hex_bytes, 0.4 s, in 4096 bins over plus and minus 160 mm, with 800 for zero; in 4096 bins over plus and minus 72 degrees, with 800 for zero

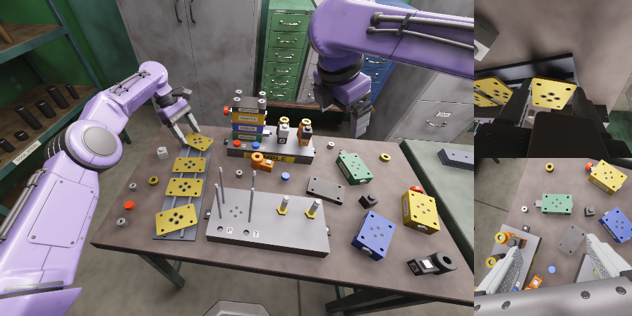R 234 271 366, 42 89 16, 36 0 -93, 94. L -169 469 531, 40 88 -24, 51 0 86, 62. Base. Camera 515, 0 74 67, 100 0 0

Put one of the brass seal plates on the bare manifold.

80080080080080080000044C6635F77CC7FB7A4749800800800
